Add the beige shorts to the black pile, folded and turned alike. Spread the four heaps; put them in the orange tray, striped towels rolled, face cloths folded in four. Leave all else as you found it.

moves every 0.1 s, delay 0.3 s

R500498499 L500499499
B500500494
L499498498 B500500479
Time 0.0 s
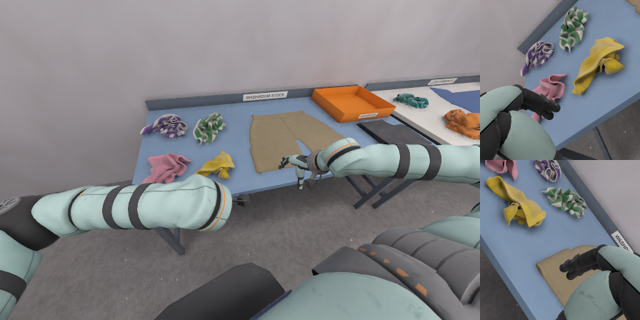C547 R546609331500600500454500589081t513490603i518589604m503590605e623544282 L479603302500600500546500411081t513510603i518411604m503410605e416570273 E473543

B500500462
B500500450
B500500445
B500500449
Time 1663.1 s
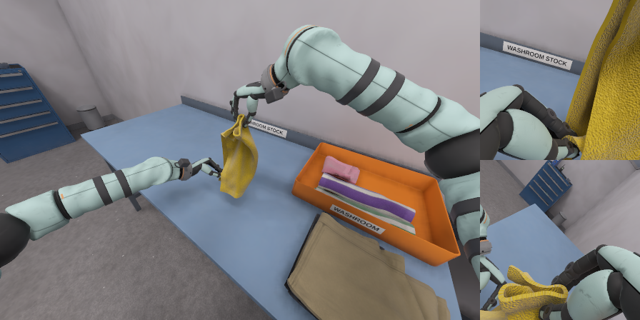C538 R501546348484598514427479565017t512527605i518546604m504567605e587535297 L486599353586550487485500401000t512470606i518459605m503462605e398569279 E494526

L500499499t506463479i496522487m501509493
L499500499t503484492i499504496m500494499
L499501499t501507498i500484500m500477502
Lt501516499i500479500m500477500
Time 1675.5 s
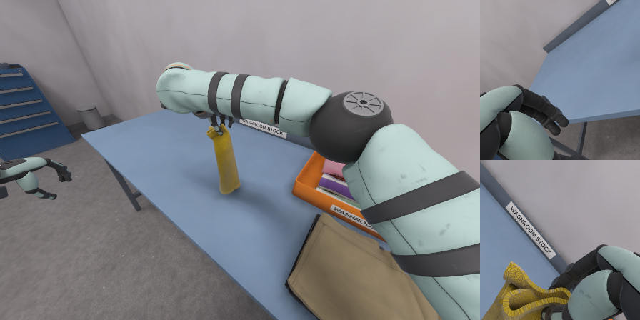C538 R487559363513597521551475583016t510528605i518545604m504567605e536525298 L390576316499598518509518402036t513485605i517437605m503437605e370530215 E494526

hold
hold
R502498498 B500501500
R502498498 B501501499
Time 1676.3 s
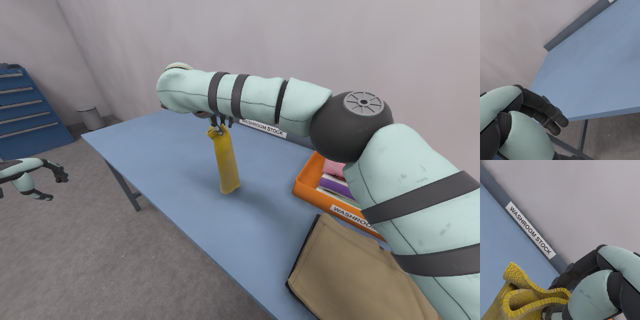C538 R487559362513597521550475583016t510528605i518545604m504567605e536525298 L390576315499598517509517402036t513485605i517437605m503437605e371530214 E494526

R503499497500499500500 B502504498
R503499496 B503505497
R503498496 B503505497
R503498496 B503506497
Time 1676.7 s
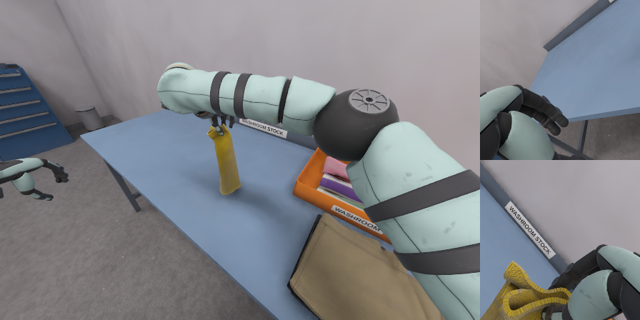C538 R488559362513597521550475583016t510528605i518545604m504567605e537525298 L390576315499598517509517402036t513485605i517437605m503437605e371529214 E494526

R504498495500499501500 B504506497
R504499495 B504506496
R505499496 B504507496
R506498495500499500500 B504508496
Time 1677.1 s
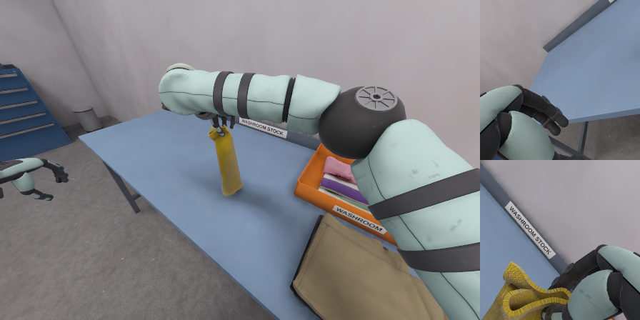C538 R488559360513597521550475583016t510528605i518545604m504567605e539524298 L390576315498598517509517402036t513485605i517437605m503437605e371529214 E494526

R504498494 B504508496
R504498494 B505509495
R505498494499499500500 B505509495
R505499494 B505509495
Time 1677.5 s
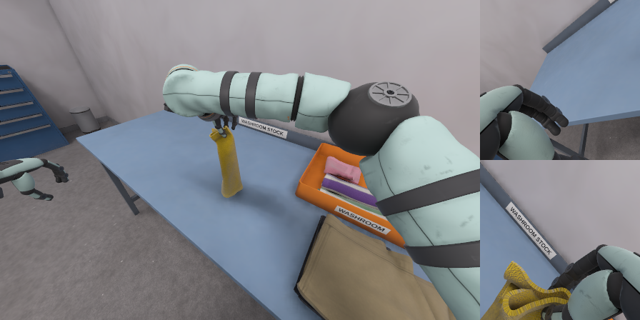C538 R490560359512597521548475584016t510528605i518545604m504567605e542523298 L390576315498598517509517402036t513485605i517437605m503437605e371529214 E494526

R506499493500499500500 B506510494
R506498494 B506511494
R506498494500499500500 B506511494
R506498493500499500500 B506511494
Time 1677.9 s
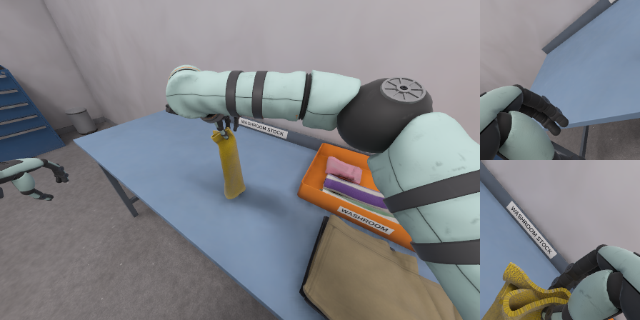C538 R491560356512597521547476585016t510528605i518545604m504567605e545521298 L390576315499598517509517402036t513485605i517437605m503437605e371530213 E494526

R506498493500499500500 B507511494
R507498493500498500500 B507512494
R507498493 B507512493
R506498492499499500500 B507512493
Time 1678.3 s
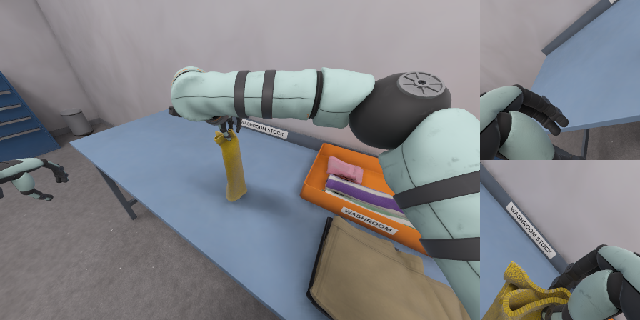C538 R494560354512597522545475586016t510528605i518545604m504567605e549520298 L390576315499598517509517402036t513485605i517437605m503437605e371530213 E494526

R507498493499499500500 B507513493
R507499492500499500500 B507513493
R507499492500499500500 B508513493
R508498493500498500500 B508514492
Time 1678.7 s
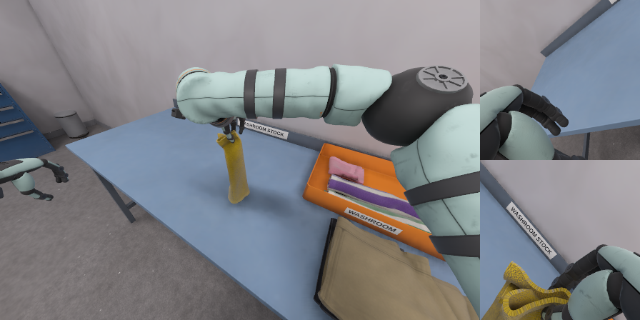C538 R496559351511597521543476587016t510528605i518545604m504567605e553518298 L390576315499598517509517402036t513485605i517437605m503437605e371529213 E494526

R507498493 B508514492
R507499492500499500500 L501498499 B508514492
R508499492500498500500 B508514492
R508498492 B508514492
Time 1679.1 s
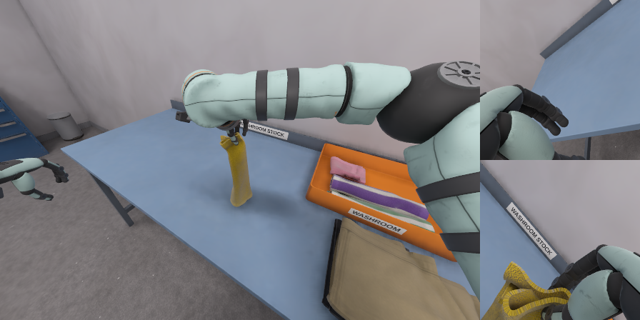C538 R499559349510597522541475588016t510528605i518545604m504567605e557517297 L390576315498598517509517402036t513485605i517437605m503437605e371529213 E494526

R508498492499499500500 B508515492
R508498492499498500500 B508515492
R507498492500498500500 B508515492
R509498492500499500500 B509515492
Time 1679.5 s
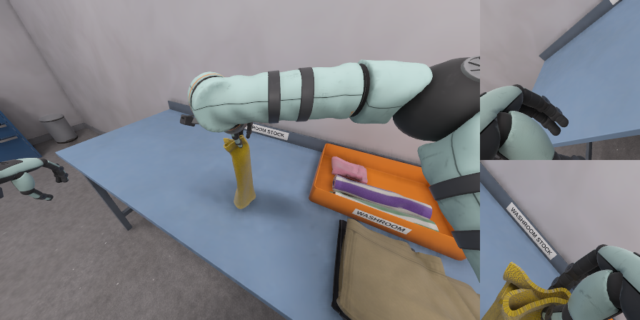C538 R502560345510597522539475589016t510528605i518545604m504567605e561516297 L390576315498598517509517402036t513485605i517437605m503437605e371530213 E494526

R509499492500499500500 B509515492
R508499493500498500500 B508514492
R508498492 B508514492
R509497492500499500500 B509515492
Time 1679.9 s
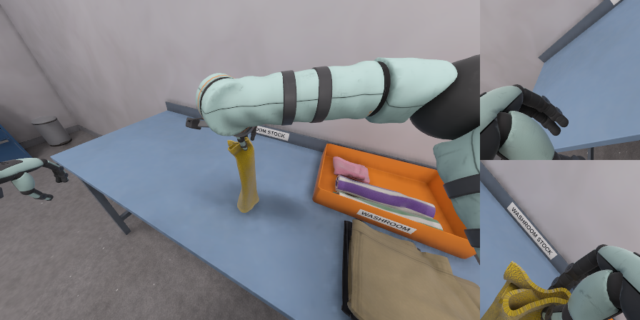C538 R505559342509597523537476590016t510528605i518545604m504567605e566515296 L390576315499598517509517402036t513485605i517437605m503437605e371530213 E494526

R509498492500498500500 B509515491
R508499493 B508515491
R508499493499499500500 B508515492
R509498492500498500500 B509515492
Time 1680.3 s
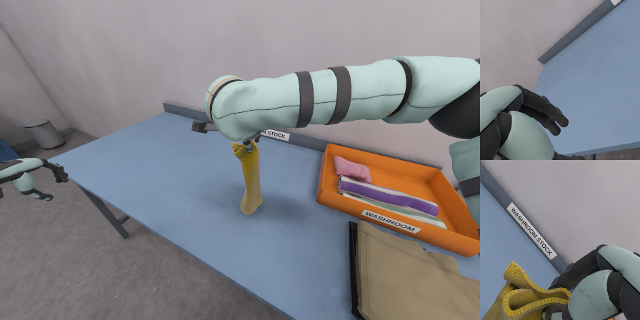C538 R508559339509597523534475591016t510528605i518545604m504567605e569514295 L390576315498598517509518402036t513485605i517437605m503437605e371530213 E494526

R509498493500498500500 B509515492
R509499493 B508515492
R508499493500499500500 B508514492
R508498493500498500500 B508514492
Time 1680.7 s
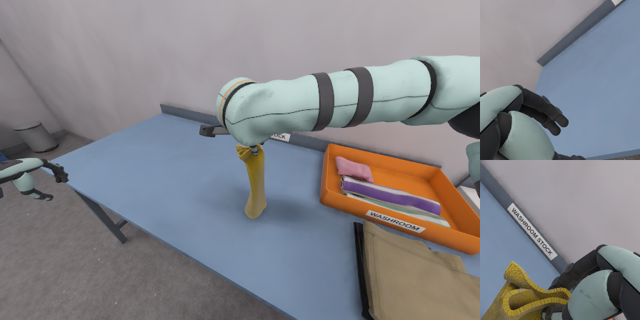C538 R511559337508597523532475592016t510528605i518545604m504567605e574514294 L390576315499598517509517402036t513485605i517437605m503437605e371530213 E494526

R509498493 B508514492
R508498493500499500500 B508514492
R508499493500498500500 B508514493
R508499493 B507513493
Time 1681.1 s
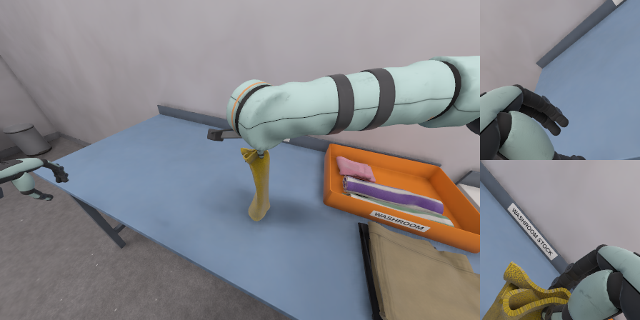C538 R515559334508597523529476592016t510528605i518545604m504567605e578513292 L390576315499598517509517402036t513485605i517437605m503437605e371530213 E494526

R508498494500499500500 B507513493
R508498493500499500500 B508513493
R508499494500499500500 B507512493
R507499495499498500500 B507512493
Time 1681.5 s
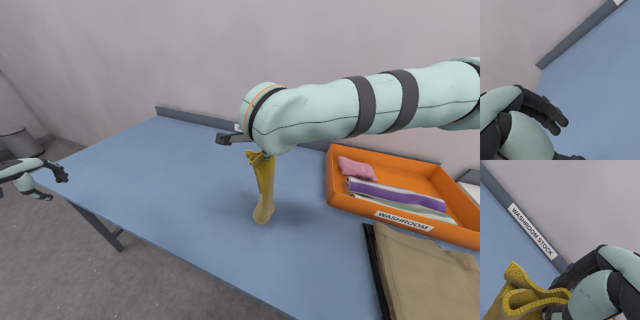C538 R518559331507597523527476593016t510528605i518545604m504567605e583513290 L390576315499598517509517402036t513485605i517437605m503437605e371530213 E494526

R508498494 B507512493
R508498494500499500500 B507512493
R507499495 B506511494
R507499495500499500500 B506511494
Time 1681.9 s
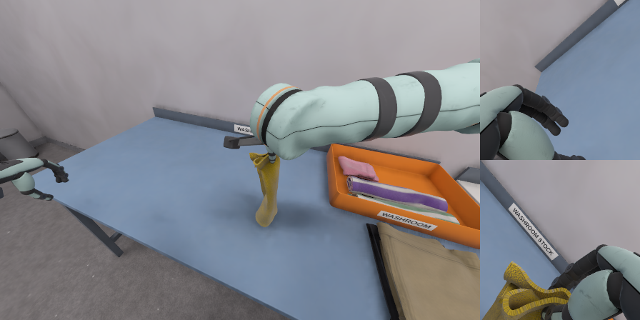C538 R520559329506597523525476594016t510528605i518545604m504567605e586513289 L390576315498598517509517402036t513485605i517437605m503437605e371530213 E494526

R507498495 B506511494
R506498495500499500500 B506510495
R506499495 B505509495
R507499496500499500500 B505509495
